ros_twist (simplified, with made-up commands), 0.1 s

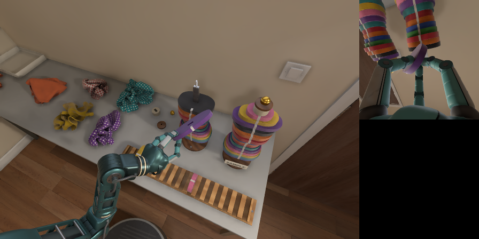R 530 -215 1141, 94 -27 -21, 34 68 66, 12, tips 0 -21 151, 10 6 150, -9 5 149. Base. Camera 246 -358 1692, 53 22 -82, 30 -95 -6

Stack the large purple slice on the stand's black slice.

twist: {linear: {x: 0.082, y: 0.038, z: 0.149}, angular: {x: 0.36, y: -0.55, z: -0.30}}
gripper: {position: 0.000}
thumb: {thumb_x: 0.000, thumb_y: 0.000, thumb_z: 0.000}
index: {index_x: 0.000, index_y: 0.000, index_z: 0.000}
middle: {middle_x: 0.000, middle_y: 0.000, middle_z: 0.000}
cmd_vel: {linear: {x: 0.000, y: 0.000}, angular: {z: 0.00}}
